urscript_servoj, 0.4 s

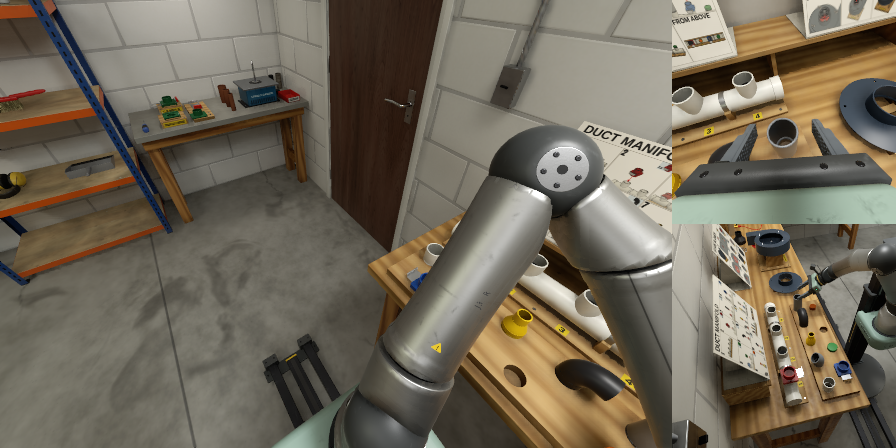R joints 66 36 -78 136 117 57 60, -227 -421 123, -19 -76 -62, -97 24 0, 78. Torso joints 455. Base. Camera 2 106 646, 62 -39 -68, -54 -84 0
servoj([1.1509, 0.6243, -1.3666, 2.3796, 2.0357, 0.9925, 1.0481])
rq_move(74)
set_torso([0.455])
set_base([0.000, 0.000, 0.0000])

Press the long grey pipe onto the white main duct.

servoj([1.1707, 0.6463, -1.3387, 2.3818, 2.0658, 1.0032, 1.0327])
